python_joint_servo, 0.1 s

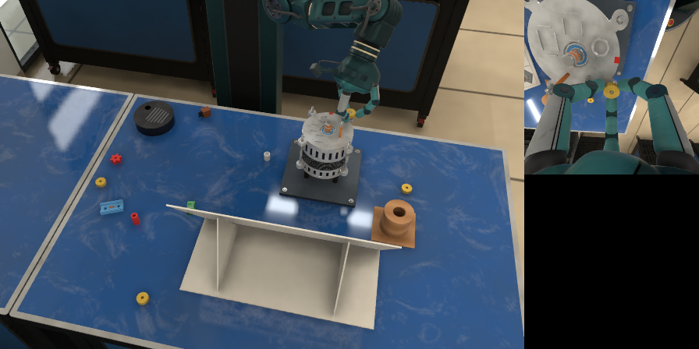R joints -63 31 82 -42 -105 -109, 354 385 178, 0 0 -100, -92 38 0, 24, tips 0 -21 152, 17 10 152, -17 10 152. Torso joints 776. Base. Camera 1214 387 981, -61 -16 -78, -24 97 -1
arm.servo_j([-1.101, 0.547, 1.433, -0.725, -1.835, -1.896])
arm.gripper.move(0.024)
arm.move_thumb(0.000, -0.021, 0.152)
arm.move_index(0.017, 0.010, 0.152)
arm.move_middle(-0.017, 0.010, 0.152)
torso.move(0.776)
base.move(0.000, 0.000, 0.000)

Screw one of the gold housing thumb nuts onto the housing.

arm.servo_j([-1.079, 0.454, 1.594, -0.569, -1.613, -2.303])
arm.gripper.move(0.023)
arm.move_index(0.017, 0.009, 0.151)
arm.move_middle(-0.017, 0.009, 0.151)
